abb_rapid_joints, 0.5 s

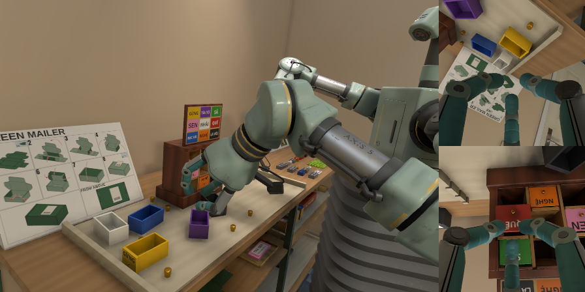R joints 110 10 -130 116 84 -97 111, 555 -103 164, 68 -28 -68, 66 63 41, 21, tips 0 -18 146, 16 9 147, -16 9 147. L joints 42 70 -24 111 108 -88 6, 521 382 240, 55 -31 -77, -45 67 -59, 24, tips 0 20 147, 17 -10 147, -17 -10 147. Torso joints 375. Base. Camera 388 837 456, 22 -95 -24, -97 -24 9
T_ROB_R: MoveAbsJ [109.7,9.6,-129.6,115.8,83.6,-97.3,111.2], vmax, fine, tool0;
T_ROB_R: g_MoveTo 20.8;
T_ROB_R: Set_thumb [0.0,-18.1,146.5];
T_ROB_R: Set_index [16.1,9.0,146.5];
T_ROB_R: Set_middle [-16.2,9.5,146.6];
T_ROB_L: MoveAbsJ [42.1,70.4,-23.7,111.1,107.7,-88.2,5.6], vmax, fine, tool0;
T_ROB_L: g_MoveTo 23.6;
T_ROB_L: Set_thumb [0.0,19.8,146.8];
T_ROB_L: Set_index [17.0,-10.2,146.6];
T_ROB_L: Set_middle [-17.1,-10.0,146.6];
Set_torso [374.7];
Set_base [0.0,0.0,0.0];

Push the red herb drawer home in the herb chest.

T_ROB_R: MoveAbsJ [96.0,6.0,-133.2,111.7,76.3,-124.4,127.9], vmax, fine, tool0;
T_ROB_R: g_MoveTo 21.4;
T_ROB_R: Set_thumb [0.0,-18.2,146.5];
T_ROB_R: Set_index [17.0,9.7,146.3];
T_ROB_R: Set_middle [-16.0,9.5,146.7];
T_ROB_L: MoveAbsJ [42.3,70.3,-23.8,111.2,107.7,-88.4,5.9], vmax, fine, tool0;
T_ROB_L: g_MoveTo 23.3;
T_ROB_L: Set_thumb [0.0,19.7,146.0];
T_ROB_L: Set_middle [-16.7,-10.1,146.6];
